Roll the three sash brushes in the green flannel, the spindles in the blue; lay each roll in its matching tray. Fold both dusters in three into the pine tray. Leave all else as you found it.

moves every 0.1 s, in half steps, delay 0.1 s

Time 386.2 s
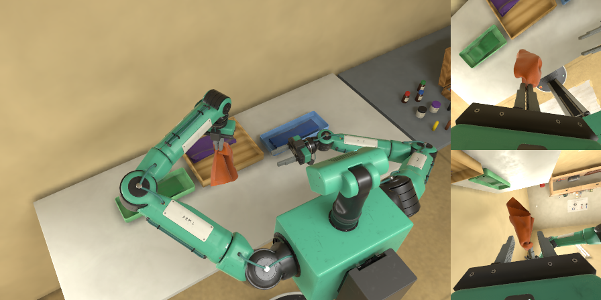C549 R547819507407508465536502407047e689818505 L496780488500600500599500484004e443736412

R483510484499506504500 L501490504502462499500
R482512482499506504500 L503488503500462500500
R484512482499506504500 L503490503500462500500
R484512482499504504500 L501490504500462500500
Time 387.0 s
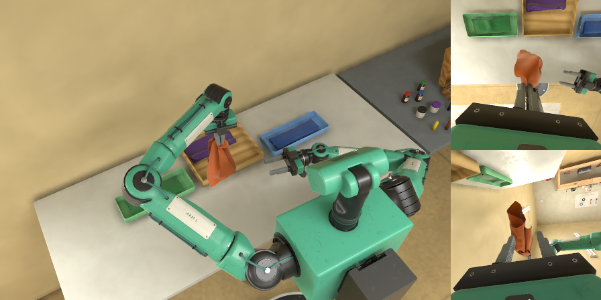C549 R540825501404501473528502404047e684827502 L496777491500600500592500539004e447730413

R484512482499506504500 L502490501500462500500
R484512482499504504500 L501492504500462500500
R482512482497504505500 L502490506500462500500
R483512484499506504500 L502490506500462500500
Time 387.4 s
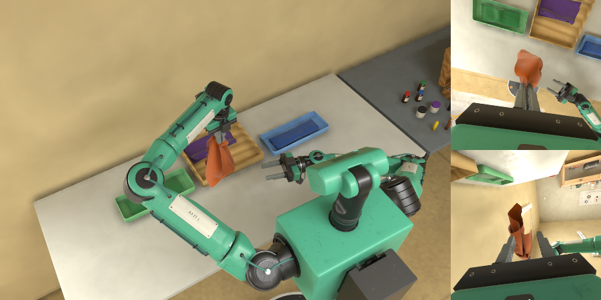C549 R537828498403498476524502403047e682832500 L497775492500600500578500563004e448727413

R484512482499506504500 L503490503500462500500e511484503
R484510482499506504500 L503490503502464499500
R484512482 L502488501502462499500
R484512482499504502500 L503490503500462500500
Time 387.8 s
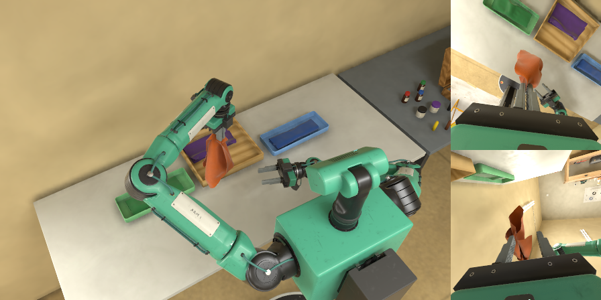C549 R532831494402494480520502402047e679838497 L497773494500600500555500584004e450724413

R485512484499506504500 L501490504500462500500
R485512484499506504497 L501492504500462500500
R484512482499506504500 L503490503500464500500e514484504
R484512482499506504500 L503488503500464500500
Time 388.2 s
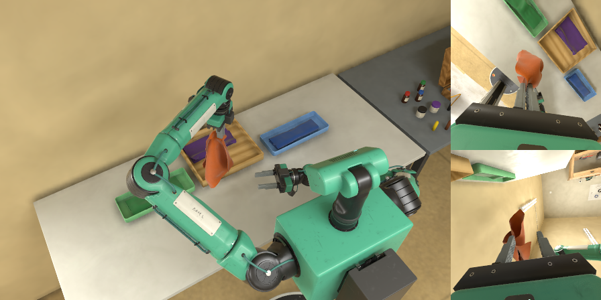C549 R529835491402491484515501401044e675844493 L497771495500600500530500595004e452721413

R484510482499504504500 L503488503502462499500
R485510484499504504500 L503490503502462499500
R483512484499506504500 L501490504500462500500
R485512484499506502500 L501490504500464500500
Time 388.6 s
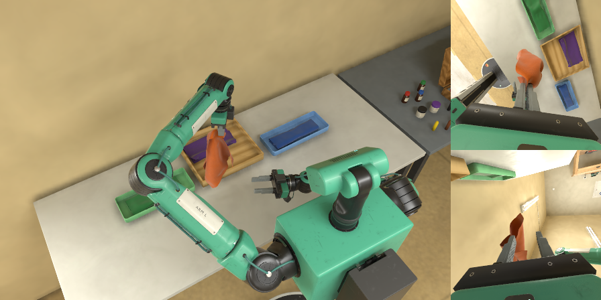C549 R526837488401488487512501401044e672850487 L498770496500600500506500600004e455718413

R487508485499504502500 L503492503500470500500
R492506488499502502500 L502494501500478500500
R496504493499502502500 L502496499500488500500
hold
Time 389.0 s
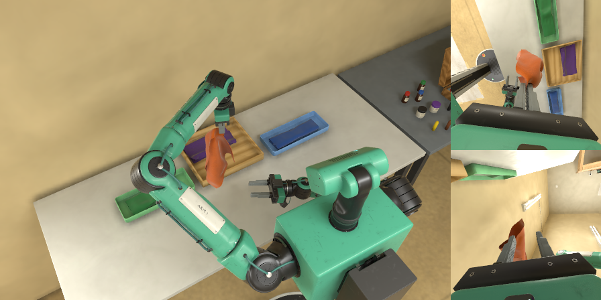C549 R523839486401486490510500400044e670854483 L498768498500600500486500599004e456717414

hold
R501498498
hold
hold
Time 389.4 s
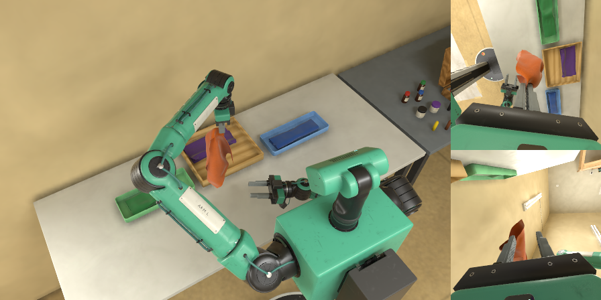C549 R523839486401486491509500400044e670854483 L498768498500600500485500599004e456717414

hold
hold
hold
hold
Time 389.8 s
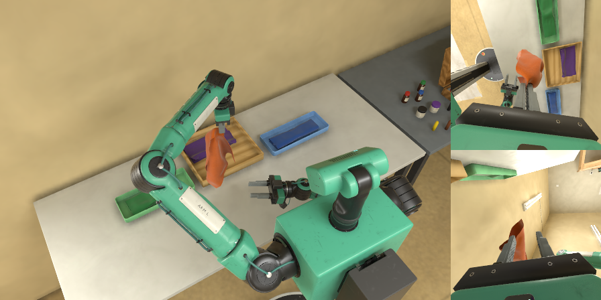C549 R523839486401486491509500400044e670854483 L498768498500600500486500599004e456717414

hold
R489496497500504500500
R476494497500508500500
R461490495500514500500
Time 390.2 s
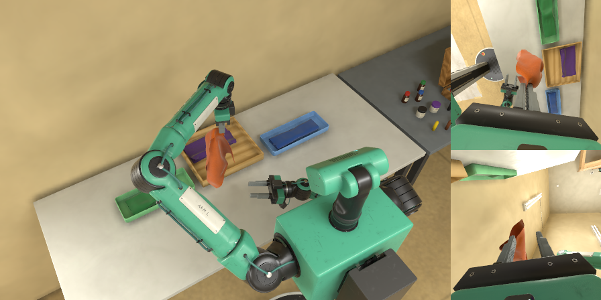C549 R522839486401486493507500400044e667854484 L498768498500600500486500599004e456717414

R452488494502516499500
R448488495502518499500
R448488495500520500500e439502519
R448488495500520500500e436508509
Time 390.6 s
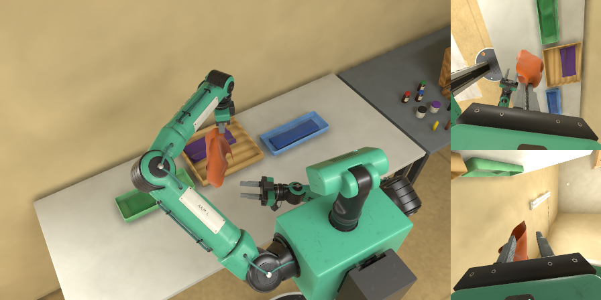C549 R510837485401486507493500400044e656854489 L498768498500600500486500599004e456717414

R446488495500518500500
R446488500500512500500
R446490502500508500500
R447488506
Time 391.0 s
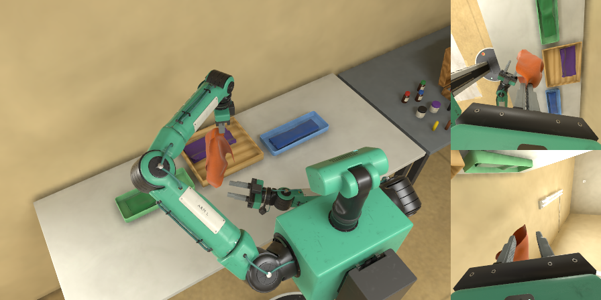C549 R498834485402486516483500401044e642856490 L498768497500600500486500599004e456717414

R450490507
R460492506
R471494502
R485496500
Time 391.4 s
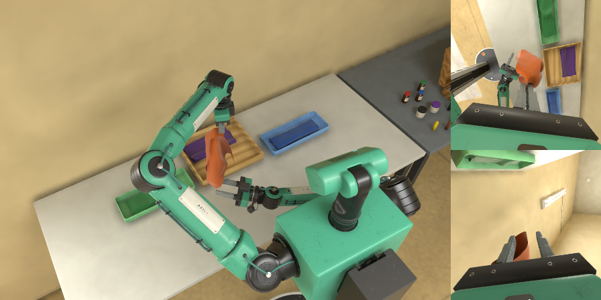C549 R489833487402486517483500401044e633855491 L498768498500600500486500599004e456717414

hold
hold
hold
hold
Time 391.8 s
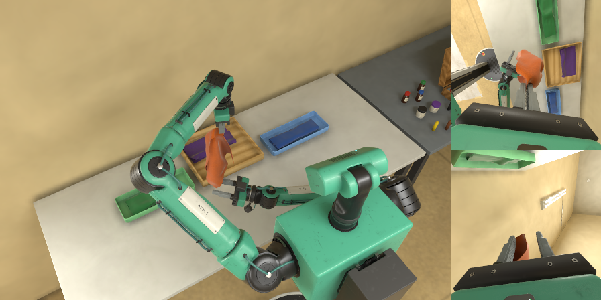C549 R488833487402486517483500401044e632855491 L498768497500600500486500599004e456717414

hold
R504498501
hold
hold
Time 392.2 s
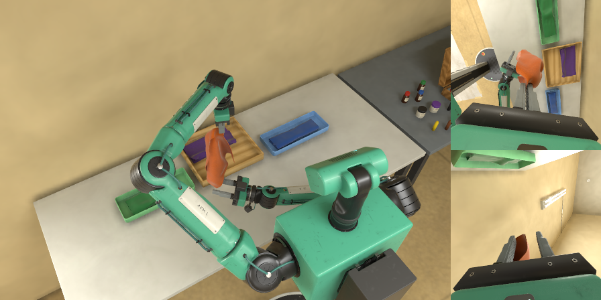C549 R488833487402486517483500401044e633855491 L498768497500600500486500599004e456717414

hold
hold
R501496498502500506500
R499494496502498512495
R498492494503498518500
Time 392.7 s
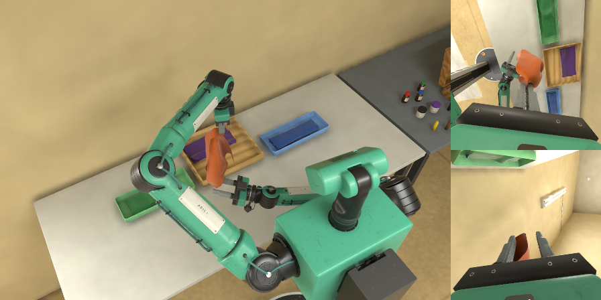C549 R488832487403480516484500401039e633858486 L498768498500600500486500599004e456717414

R496488495505500524492
R497492497504500526500e438586256
R502500499503500524500e425552268
R506500500503502516500e453518374
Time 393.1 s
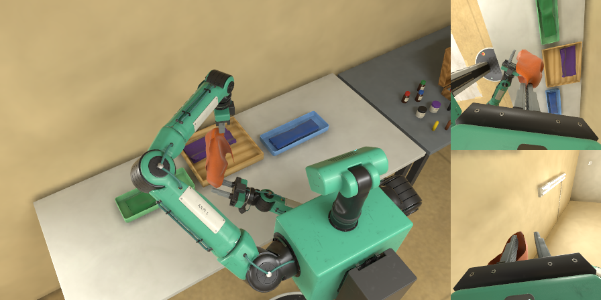C549 R488833487407466515484500401035e623873446 L498768497500600500486500599004e456717414

R504498501e489502478 Le505496503
Re508498527
R505498503498500501497e510496533
R501498498500500506500e492500494
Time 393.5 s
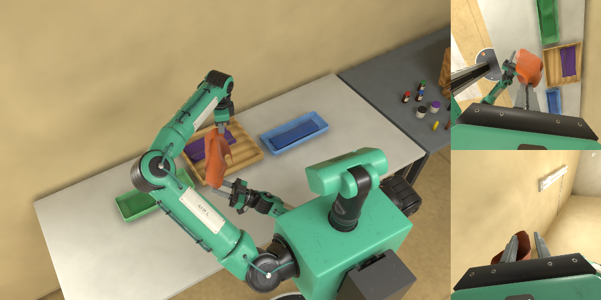C549 R488833487408463516483500401033e623873445 L498768498500600500486500599004e456716414

R500494494503498518497e466500450
R501496496505500522500
R502496499503500518500
R502496499501500510500
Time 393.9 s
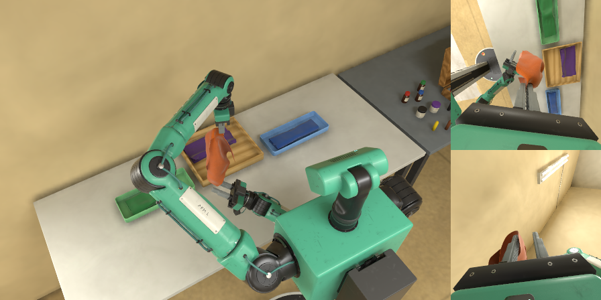C549 R488833487414451514484500401030e616873434 L497768497500600500486500599004e456716414

hold
R504498501
hold
hold
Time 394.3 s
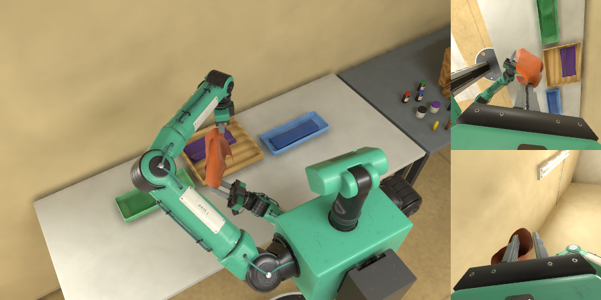C549 R488833487414451514484500401030e615872433 L498768497500600500486500599004e456716414

R501498498500500500470
hold
hold
hold
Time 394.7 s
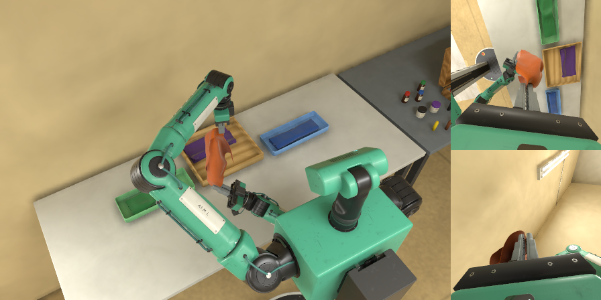C549 R488833487414451514484500401002e615872433 L498768497500600500486500599004e456716414

hold
hold
hold
hold
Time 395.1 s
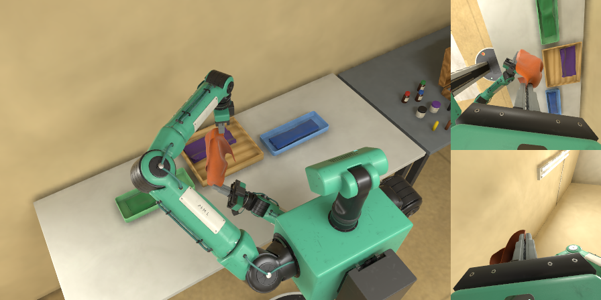C549 R488833487414451514484500401002e615872433 L498768497500600500486500599004e456716414

hold
hold
hold
hold
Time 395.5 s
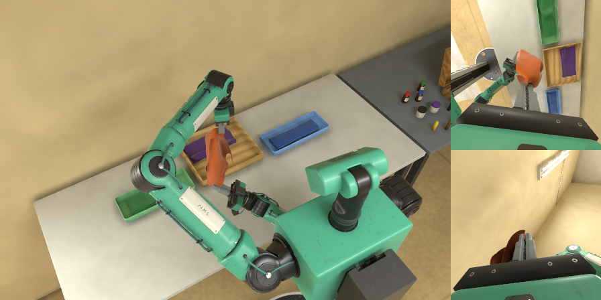C549 R488833487414451514484500401002e615872433 L498768497500600500486500599004e456716414

hold
hold
hold
hold
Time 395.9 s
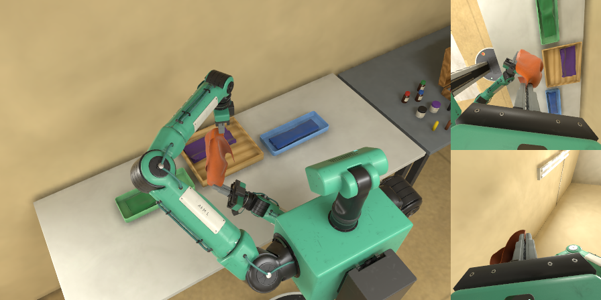C549 R488833487414451514484500401002e615872433 L498768497500600500486500599004e456716414

hold
hold
hold
hold
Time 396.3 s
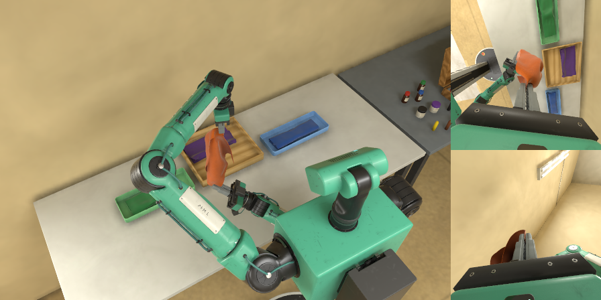C549 R488833487414451514484500401002e615872433 L498768497500600500486500599004e456716414

hold
R518492503501496496500 L499502496501504502500
R532488509501492489500 L496506493501508502500
R551482516501488483500 L493510490500514500500
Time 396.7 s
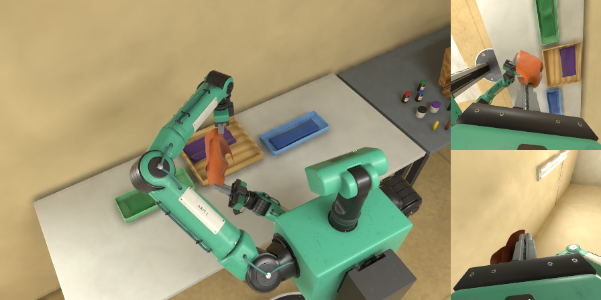C549 R492831488411455511487501401002e621873440 L496769496500600501490499599004e456717413

R562478519499484477500 L488514489500520500500
R567476519499482475500 L486516488498520501500
R569476521499480475500 L483516486498520501500
R569474521501480475500 L485516486500522500500
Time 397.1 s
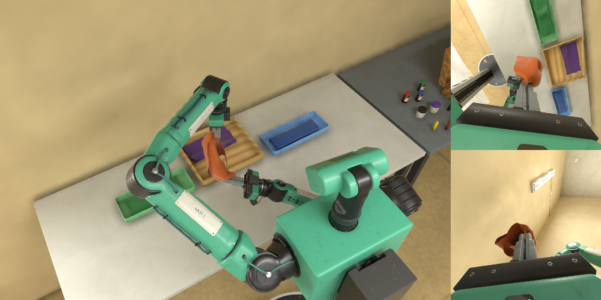C549 R504826492405469501499501400002e645864476 L493773495500600500503500600004e452720411

R567472521500480473500 L485516484500522500500
R563470522502482472500 L485518484500522500500
R559468522504482472500 L485518484500522500500
R555468521506484471500 L487518485500524500500
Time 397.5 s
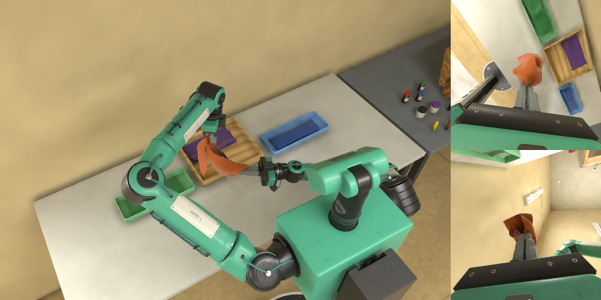C549 R518818497401491486514501401002e663833508 L489777492500600500521500598004e448724408

R551466522508484470500 L487518485500524500500e489512493
R548464521508484470500 L489520485501526502500
R546460521508484470500e530340543 L490518486501524502500
R546458521509484468500e525350526 L490518486500524500500
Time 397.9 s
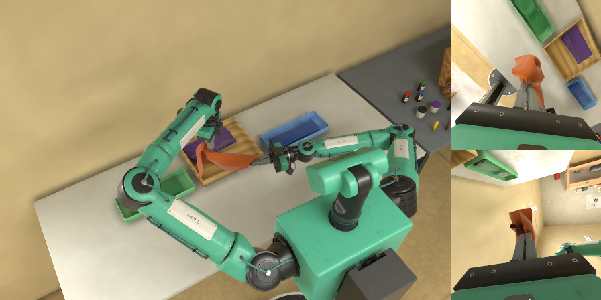C549 R527812501403510477524502403002e672798522 L487781489499600500537500593004e445727406

R549458523509484468500e526366511 L487520485500526500500
R549456523509484468500 L487522485500526500500
R548456521508484470500 L489522485500526500500
R541462517507486475500 L490516486500522500500
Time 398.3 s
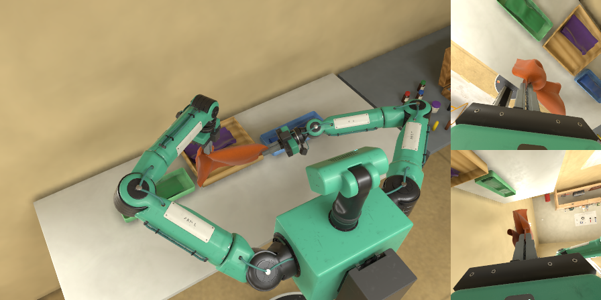C549 R538802507413535467536501407002e678772523 L484786487500600500555500583004e442731403

R531472513507490481500 L493512490498516501500
R517482507503494489500 L496506495
L499502496500504500500
R501498498
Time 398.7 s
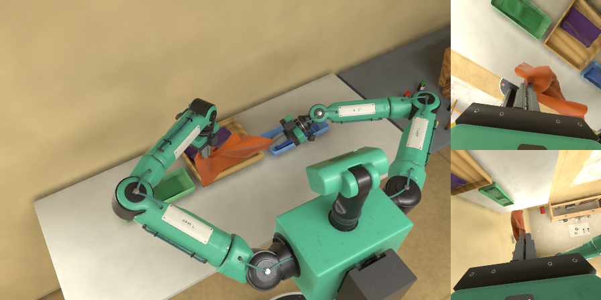C549 R541800508417542464540500408002e679766522 L484788486500600500560500580004e441732403

hold
hold
hold
hold
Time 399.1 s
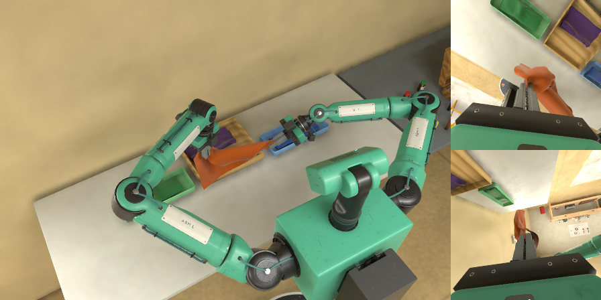C549 R541800508417542464539500408002e679766522 L484788486500600500560500580004e441732403

R499498496
hold
hold
R501498496
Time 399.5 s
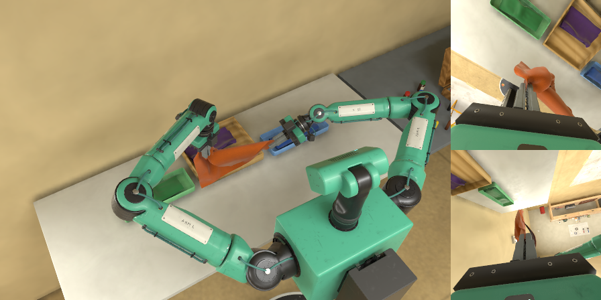C549 R541800508416542464539500408002e679766522 L484788486500600500560500580004e441732403

hold
hold
L501498498501500502540
L501498498501500502540
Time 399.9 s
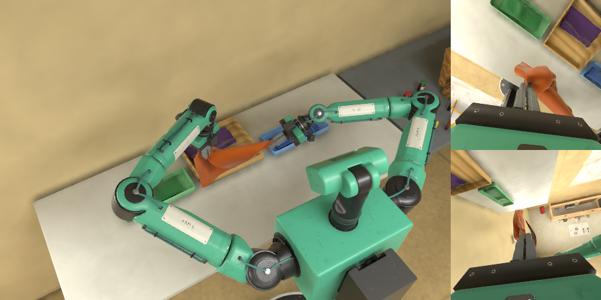C549 R541800508416542464539500408002e679766522 L484788486500600500560500580004e441732403

L499498498500500500540
L499498498500500500521
hold
hold
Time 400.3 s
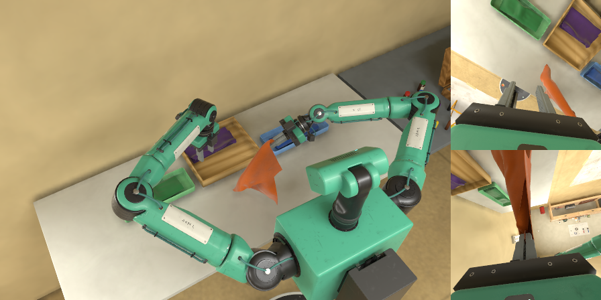C549 R541800508417542464539500408002e679766522 L483788486499600500560500580045e441732403

hold
hold
R502496499503500497500 L501504496503506497500
R504494499504500493500 L498512494507514496500
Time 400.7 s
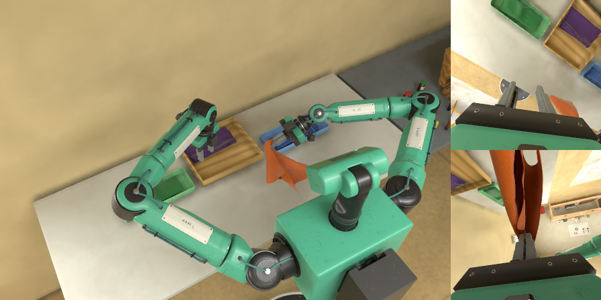C549 R541799508417543465539501408002e679766522 L484789486500600501562499578045e440733402

R504492499507498488500 L496520493510524493500
R504490499508498485500 L493524492512530492500
R506488500507498483500 L493526492514534491500
R507488502507498483500 L493528492514534490503
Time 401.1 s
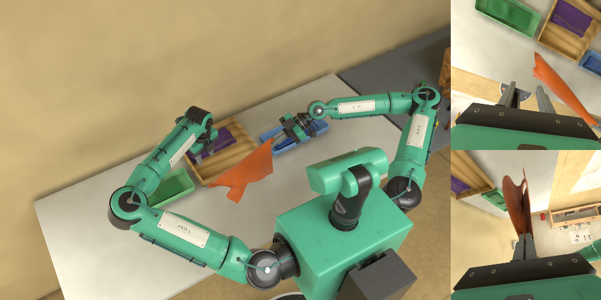C549 R542798508422552466541501409002e677758521 L482793485506599509576490564045e436739397

R507488502507498483500e483456499 L496526493512534490500e482532476
R507488502509500483500 L496526493512534492500e484530476
R509488501509500483500 L498526492514534491500e484534476
R509488501507498483500 L497526490514532490500e484538476
